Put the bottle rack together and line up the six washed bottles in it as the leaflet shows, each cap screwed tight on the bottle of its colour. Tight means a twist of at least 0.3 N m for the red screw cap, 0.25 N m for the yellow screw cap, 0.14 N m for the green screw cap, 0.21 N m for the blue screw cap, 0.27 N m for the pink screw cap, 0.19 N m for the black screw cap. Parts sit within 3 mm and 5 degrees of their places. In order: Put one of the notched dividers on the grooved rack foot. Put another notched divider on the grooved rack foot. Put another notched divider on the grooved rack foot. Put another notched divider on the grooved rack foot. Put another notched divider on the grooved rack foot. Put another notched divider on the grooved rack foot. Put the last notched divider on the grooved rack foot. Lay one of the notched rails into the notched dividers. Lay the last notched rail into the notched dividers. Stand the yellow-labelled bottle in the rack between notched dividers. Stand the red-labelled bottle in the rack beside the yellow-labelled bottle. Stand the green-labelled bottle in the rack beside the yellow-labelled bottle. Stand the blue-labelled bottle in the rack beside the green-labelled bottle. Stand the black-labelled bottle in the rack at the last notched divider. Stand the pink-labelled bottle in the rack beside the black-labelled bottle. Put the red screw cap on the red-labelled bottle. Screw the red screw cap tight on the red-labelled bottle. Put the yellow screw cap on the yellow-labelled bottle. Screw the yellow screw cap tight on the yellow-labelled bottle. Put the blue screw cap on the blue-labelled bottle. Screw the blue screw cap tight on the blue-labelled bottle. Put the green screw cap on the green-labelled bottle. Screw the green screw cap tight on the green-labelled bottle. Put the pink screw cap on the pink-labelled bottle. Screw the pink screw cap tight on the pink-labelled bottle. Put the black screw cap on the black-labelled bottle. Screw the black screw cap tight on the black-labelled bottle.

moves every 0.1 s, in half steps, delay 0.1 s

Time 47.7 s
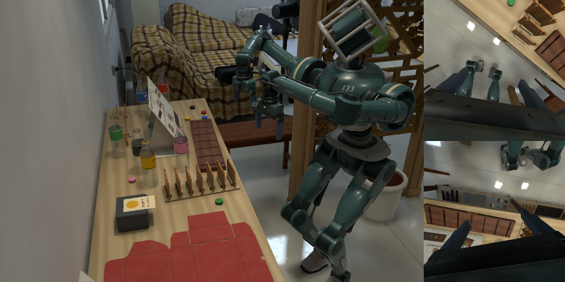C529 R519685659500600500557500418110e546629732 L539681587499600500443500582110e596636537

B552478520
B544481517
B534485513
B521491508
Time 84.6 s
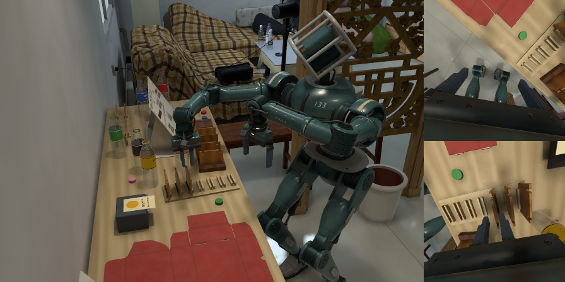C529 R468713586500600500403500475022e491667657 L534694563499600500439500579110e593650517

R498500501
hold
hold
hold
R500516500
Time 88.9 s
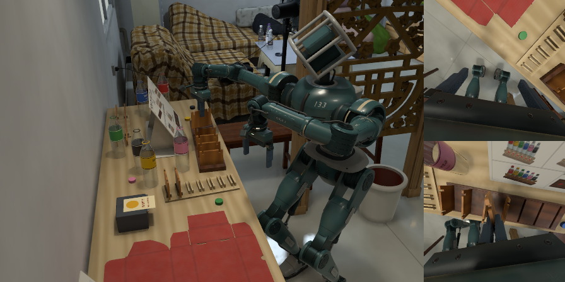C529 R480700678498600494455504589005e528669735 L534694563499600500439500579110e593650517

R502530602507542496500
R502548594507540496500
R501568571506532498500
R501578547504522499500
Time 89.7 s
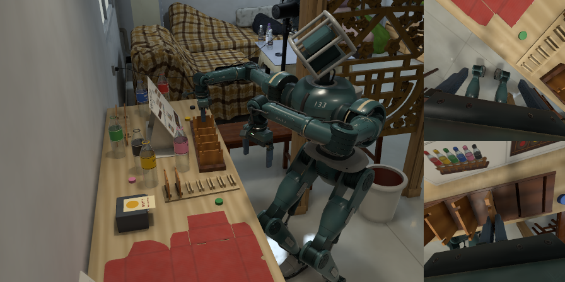C529 R481721700500600500486500599005e543671742 L534694563499600500439500579110e593650517

hold
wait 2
R500510500
R500520500501500502500
R500522500
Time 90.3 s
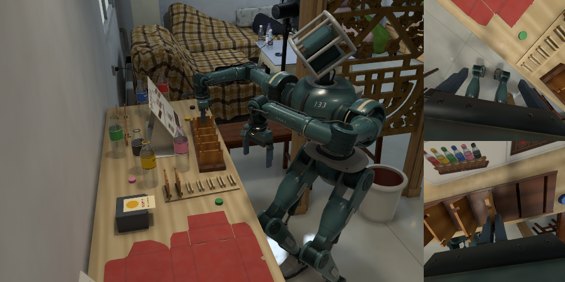C529 R481722700500600500486500599005e543670742 L534694563499600500439500579110e593650517

R500520500
R498522501
R498524501
R500516500
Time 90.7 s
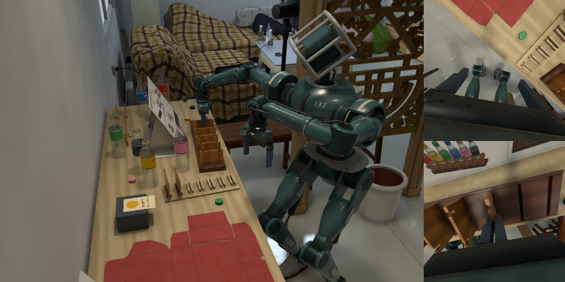C529 R481727700500600500486500599005e543670742 L534694563499600500439500579110e593650517

hold
hold
R500504500500500500517
hold
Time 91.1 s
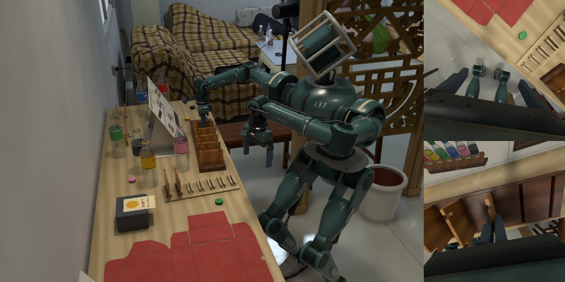C529 R481728700500600500486500599005e543670742 L534694563499600500439500579110e593650517

R500502500
hold
R500488500
R500470500
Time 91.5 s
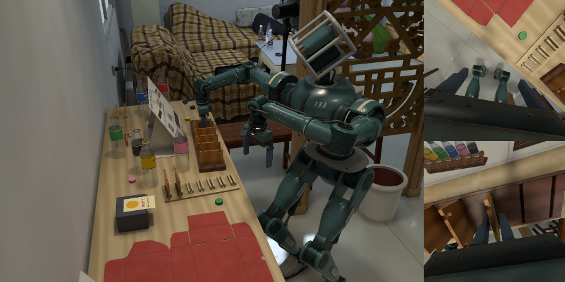C529 R481728700500600501486499599022e543670742 L534694563499600500439500579110e593650517

R500448497e500506500
R502430496e493506498
R502428475500506500500e476500491
R501440441500516500500e454496481
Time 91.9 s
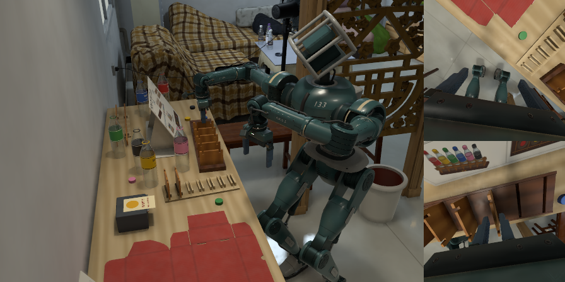C529 R481716700499600500487500599022e541671742 L534694563499600500439500579110e593650517

R500458409500524500500e437494473
R500474397500532500500e429494464
R501484392499538498500
R503488391499540498500
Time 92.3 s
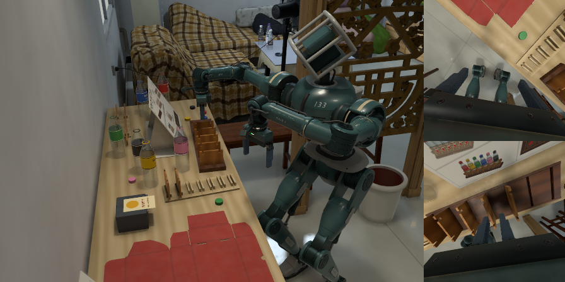C529 R481707678499600500510500600022e527669735 L534694563499600500439500579110e593650517

R505492390500540500500
R506494388498540501500
R506494388498540501500
R506496388498540501500
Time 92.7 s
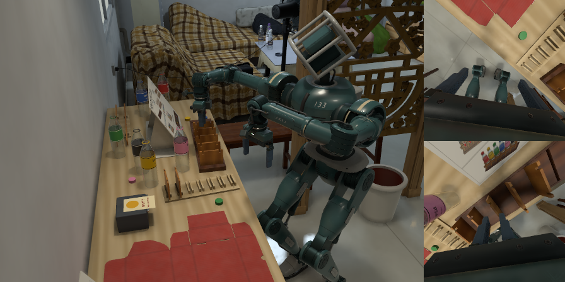C529 R482706655499600500538500593022e511667722 L534694563499600500439500579110e593650517

R506496388500540500500e436486415
R506498388499540498500
R499496389497538500500
R490498392498538501500
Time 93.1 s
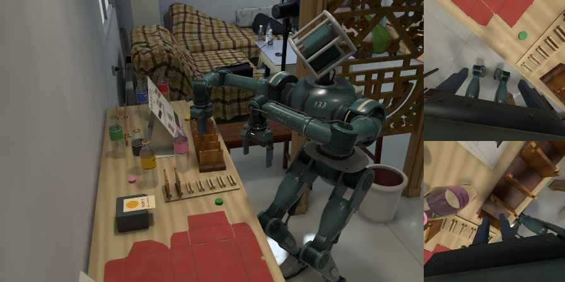C529 R483705634500600501560500580022e498665703 L534694563499600500439500579110e593650517

R479494394498540501500
R467494396499540498500
R457494399499540498500
R445494404500538500500
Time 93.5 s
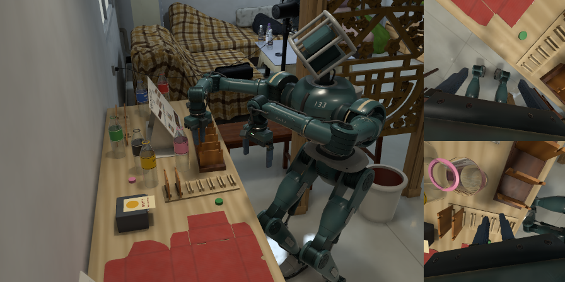C529 R477704612500600500580500560022e491663681 L534694563499600500439500579110e593650517

R439496410498538501500
R435500413498540501500
R435514419498536501500
R441532427498528501500
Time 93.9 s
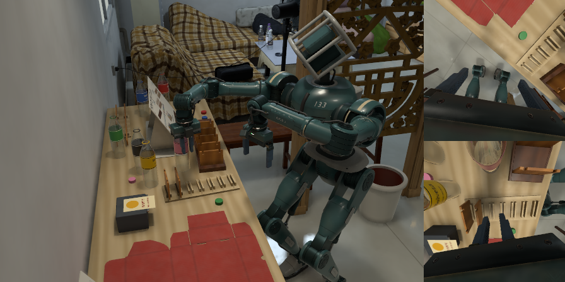C529 R463704590500600500595500532022e491662658 L534694563499600500439500579110e593650517

R458544449498518501500
R478546474
R490536495
hold
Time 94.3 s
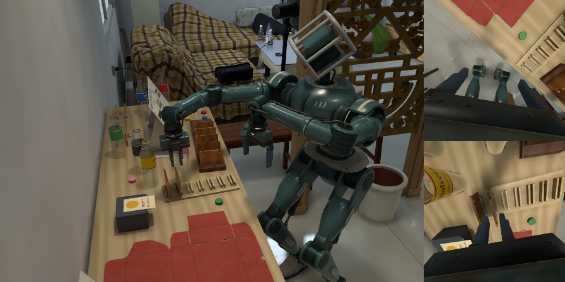C529 R457712583500600500597500524022e493666649 L534694563499600500439500579110e593650517

R497504503500500500500
hold
R500500500
R500508500
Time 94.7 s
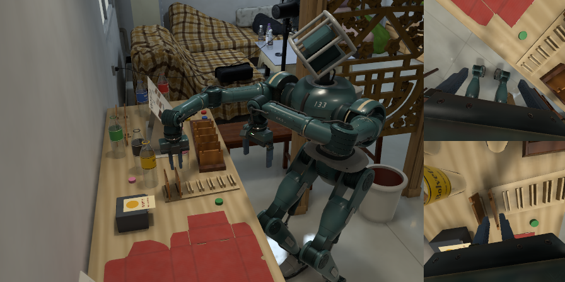C529 R457714584500600500597500524022e493666649 L534694563499600500439500579110e593650517

R500522500
R498538501500500503500
R498552501
R499552498
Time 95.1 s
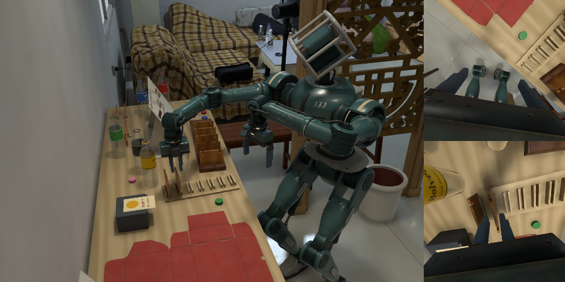C529 R457721584499600500597501525022e493669650 L534694563499600500439500579110e593650517

R500544500
R500528500
hold
hold
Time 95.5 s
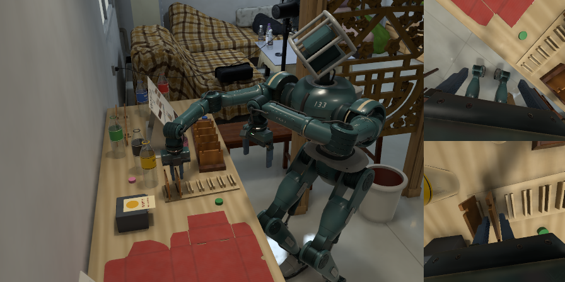C529 R457727584499600500597501525022e493672650 L534694563499600500439500579110e593650517

R500498500500500500478
hold
R500500500
hold
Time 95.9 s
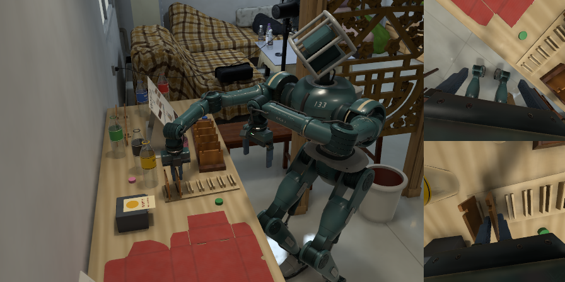C529 R457727584499600500597501525007e493672650 L534694563499600500439500579110e593650517

hold
hold
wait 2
R499482498
R501460502
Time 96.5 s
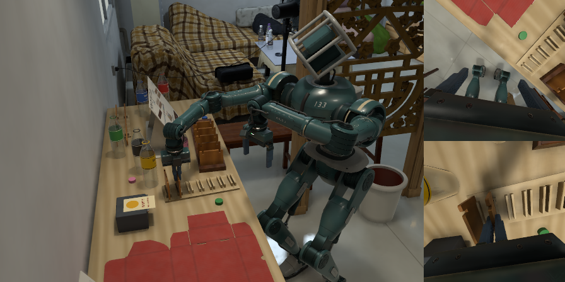C529 R457727584499600500597501525005e493672650 L534694563499600500439500579110e593650517

R513434515
R529424533e490460549
R543428552500494500500
R558440566500484497500
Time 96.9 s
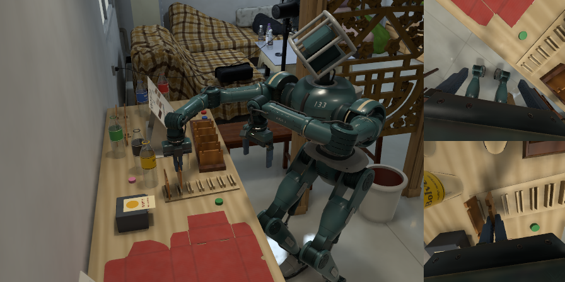C529 R462712590498600500597502526005e491665659 L534694563499600500439500579110e593650517

R564450577500476497500
R568456581500470497500
R567462585502468496500
R562468589502466496500
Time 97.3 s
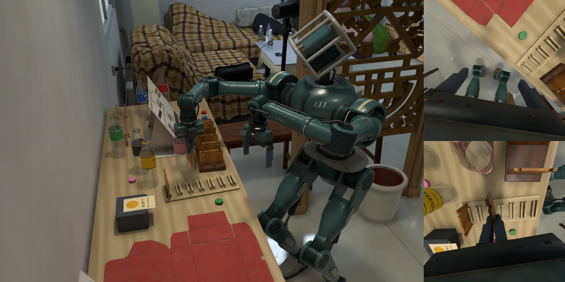C529 R474703604499600499591501542005e491662679 L534694563499600500439500579110e593650517

R552474596500466497500
R540478600500466497500
R524484606500466497500
R510490611502466499500
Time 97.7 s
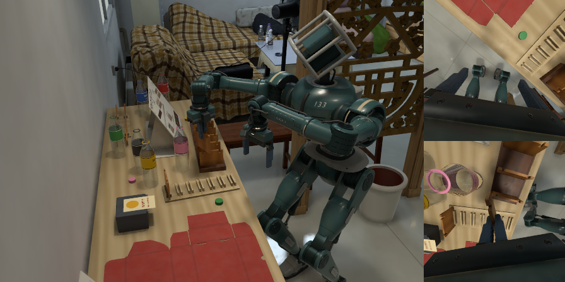C529 R484698624501600499578500562005e496663699 L534694563499600500439500579110e593650517

R492498613502466499500
R478504612502466499500
R470508609500466497500
R466510607500466500500
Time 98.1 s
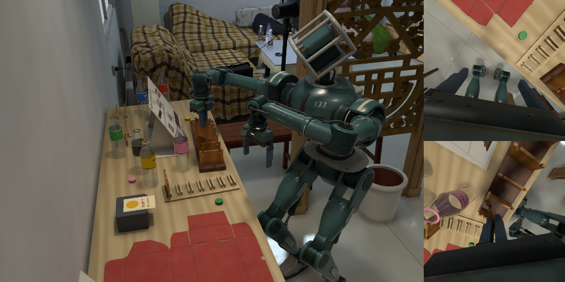C529 R482698650502600499558499582005e507666717 L534694563499600500439500579110e593650517

R469510607501466502500
R474508610501466502500
R480506611500466500500
R486504611498466501500
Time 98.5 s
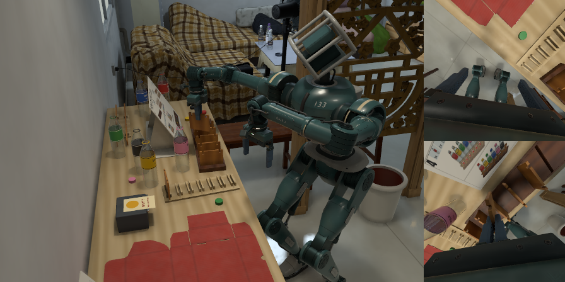C529 R476699670502600500539500592005e519668729 L534694563499600500439500579110e593650517

R493502610500466503500e561514545
R500500612501466502500e561518540 Le498504501
R505502612501466502500e564512537
R510508608501466502500e570492534 Le500496500
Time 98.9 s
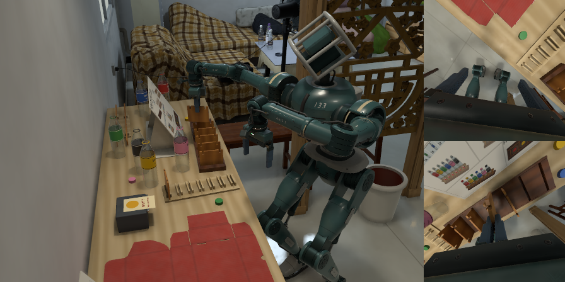C529 R475700694501600499515500599005e533670738 L534694563500600500439500579110e593650517

R511526604501468502500e576474532
R508542594501468502500e568474526
R504566571501474502500e549484516
R503582546500482500500
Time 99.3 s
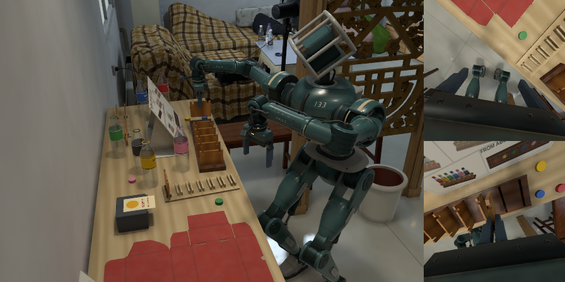C529 R478709716500600500490500600005e546666743 L534694563499600500439500579110e593649517

R503572521500490500500
R501548507
R500526500
hold
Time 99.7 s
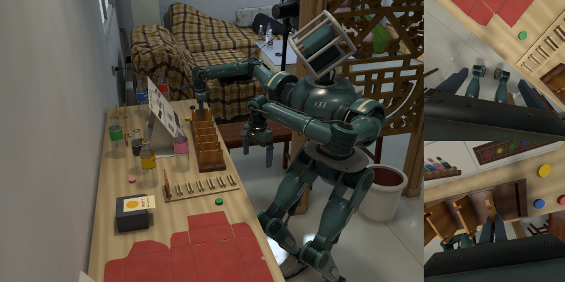C529 R478720719500600500486500599005e549665744 L534694563499600500439500579110e593650517

hold
hold
hold
R500508500
R500518500
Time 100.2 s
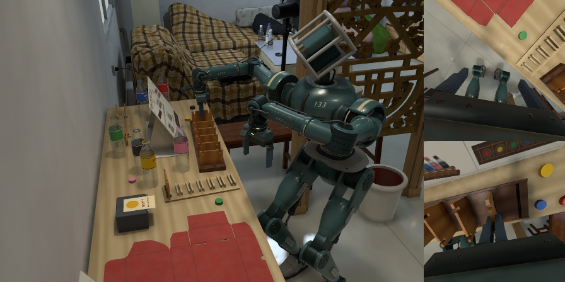C529 R478721719500600500486500599005e549665744 L534694563499600500439500579110e593650517

R500522500501500502500
R498522501
R500522500
R500522500
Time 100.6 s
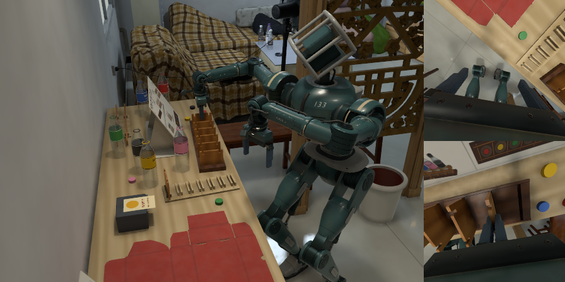C529 R478725719499600500486500599005e549665744 L534694563499600500439500579110e593650517

R500516500
hold
hold
R501504502498500501517
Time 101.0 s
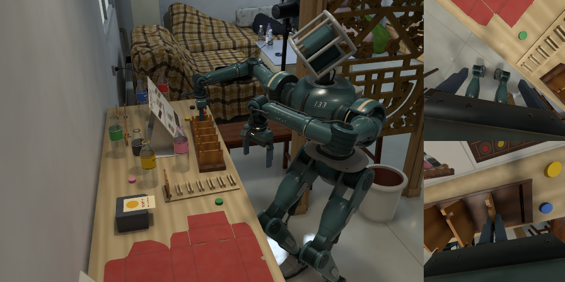C529 R478727719500600500486500599005e548665744 L534694563499600500439500579110e593650517

hold
hold
R499498498500500500500
R499496498
